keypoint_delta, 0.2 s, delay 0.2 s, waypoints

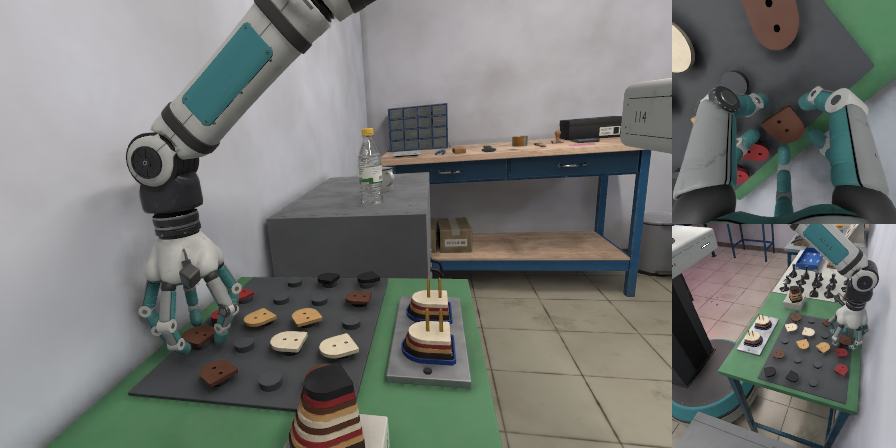R -229 280 522, 1 100 0, -88 1 48, 67, tips 0 -42 146, 39 -13 146, 24 33 146, -24 34 146, -39 -13 147. Base. Camera 303, -2 26 97, 100 9 0

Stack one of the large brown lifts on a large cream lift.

R500506500478500512519499489t500513500i488504500m493490500r508490500l510503500 B499500500
